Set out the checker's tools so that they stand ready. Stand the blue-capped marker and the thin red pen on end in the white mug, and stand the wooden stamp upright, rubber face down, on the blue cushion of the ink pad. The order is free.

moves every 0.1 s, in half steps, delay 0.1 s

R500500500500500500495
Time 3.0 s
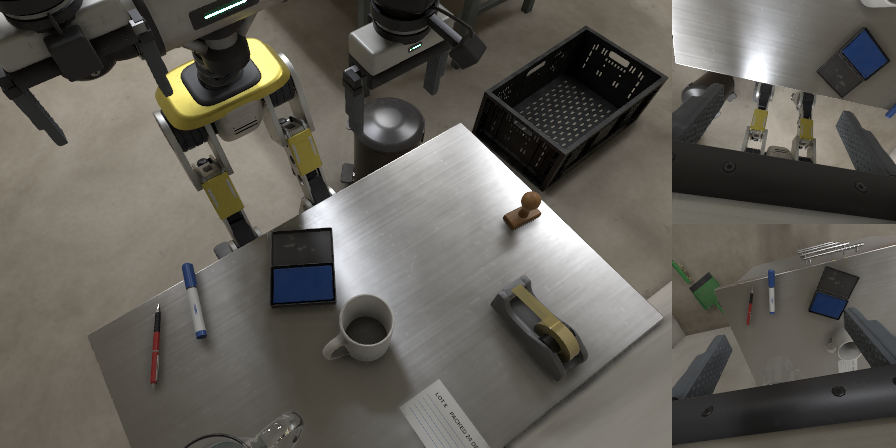C561 R436597339500600500584500555106e370565357 L514619360500600500417500445110e538577426

R497510497497502500500
R493528493494506500489
R488554487490510498500
R482578481486512497489
R477592478482514495500
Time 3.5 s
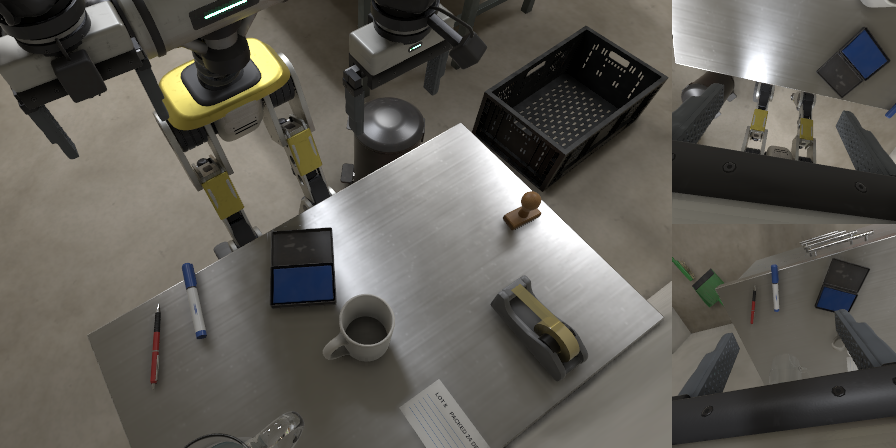C561 R433610336501600491588503548083e364569356 L514619360500600500417500445110e538577426

R475598477482516495490
R474598478482516495500e458544487
R474598478485514495490e461548485
R474598478485514495500e464550485
R474598478485514495491
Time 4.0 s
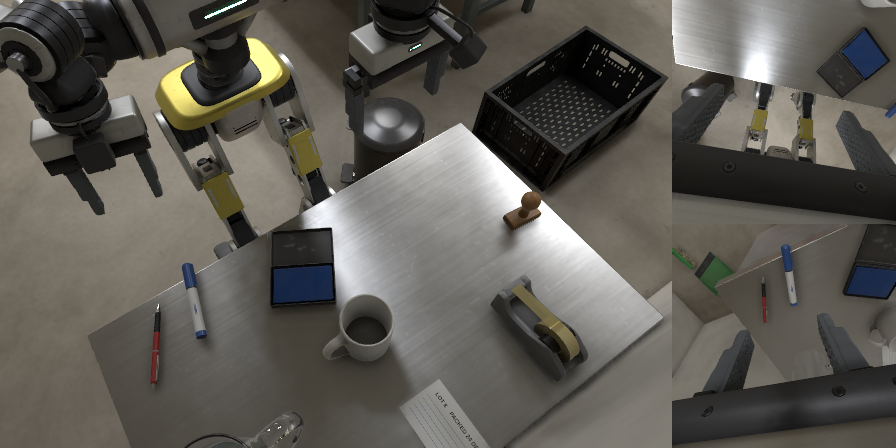C561 R426637330503597475594506534054e353581353 L514619360500600500417500445110e538577426

R477598478483514494500
R475598477483514494496
R477598475483514494500
R480596473483514491500
R482594470482514490500e488556484
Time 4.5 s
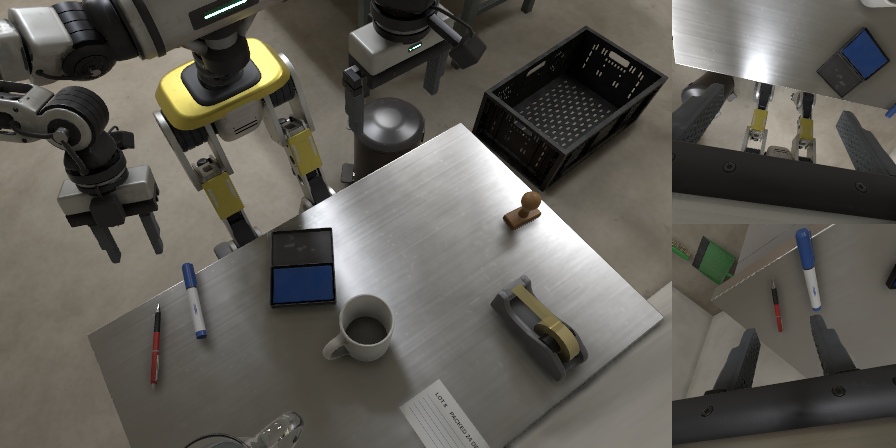C561 R420664323505592461598503521050e347594349 L514619360500600500417500445110e538577426

R487592466480514491500e499548479
R491578467485512492500
R494556473489510494500
R498530483
R500512494
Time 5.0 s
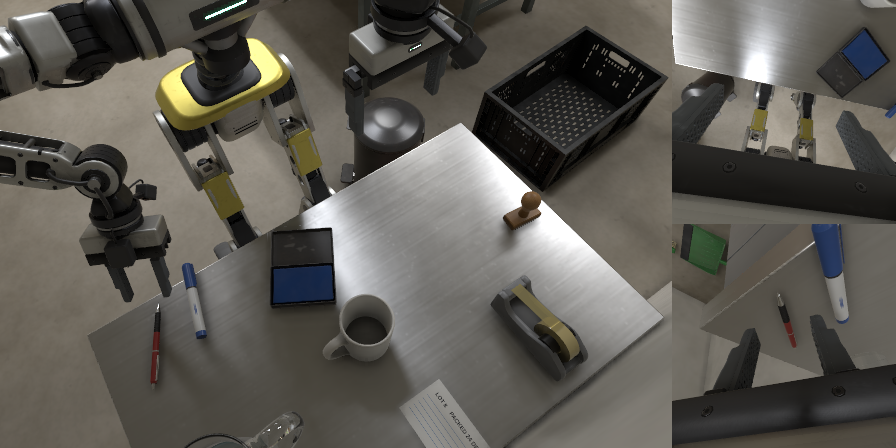C561 R418679317506587451599500513050e348602345 L514619360500600500417500445110e538577426

R500500497497500500500
hold
R500500500500500500500
hold
R500500500
R499508496
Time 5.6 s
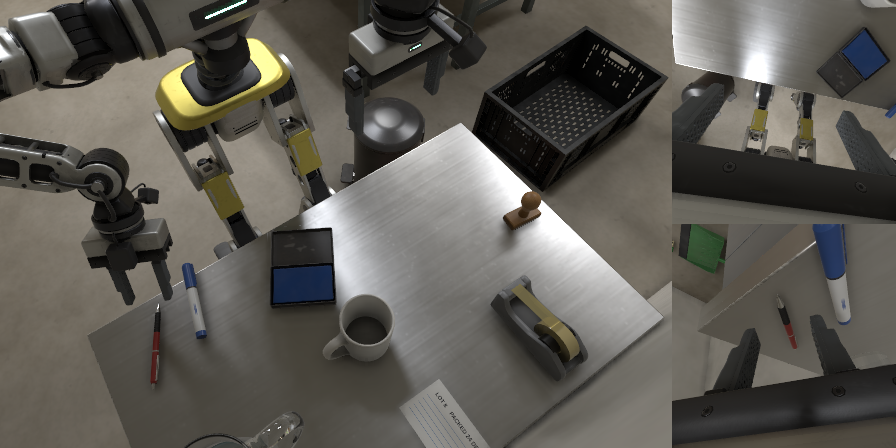C561 R418679317506587450599500513050e349602345 L514619360500600500417500445110e538578426

R500520489
R502534482
R502542476
R502536479
R502522487
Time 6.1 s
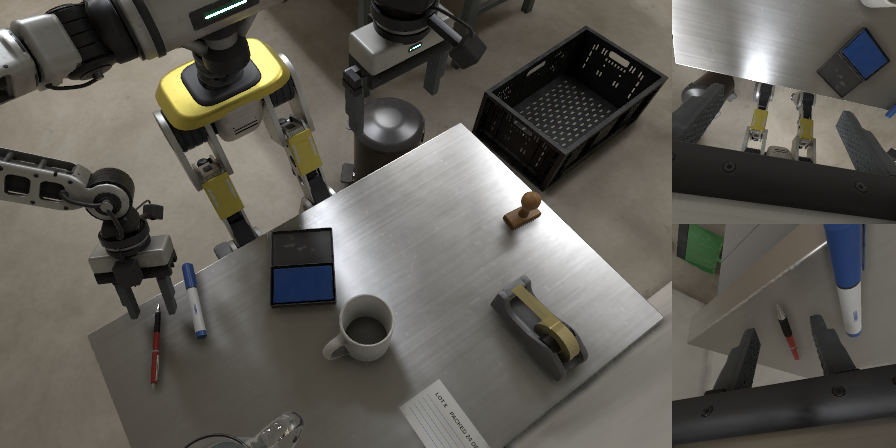C561 R418688312506587450599500512050e353603341 L514619359500600500417500445110e538578426

R500510494
R500504497
hold
hold
R501500501500500500460
R500500500500500500460
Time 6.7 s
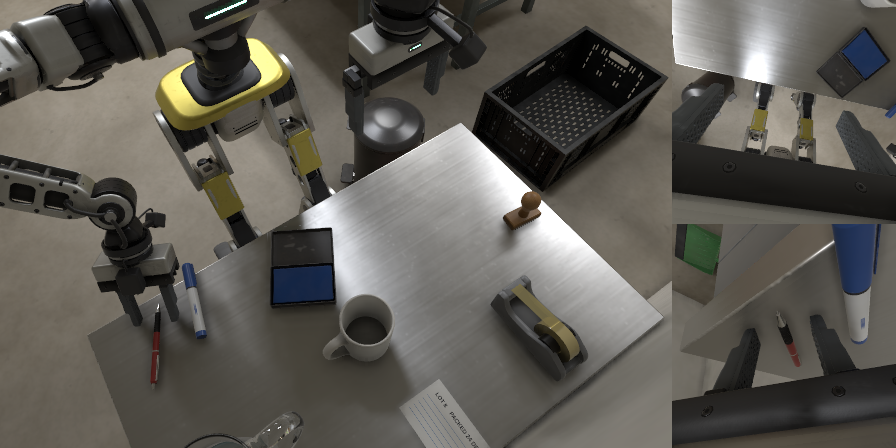C561 R418689311506587450599500512050e354603340 L514619360500600500417500445110e538578426

R500500500500500500460
R500500500500500500483
hold
hold
hold
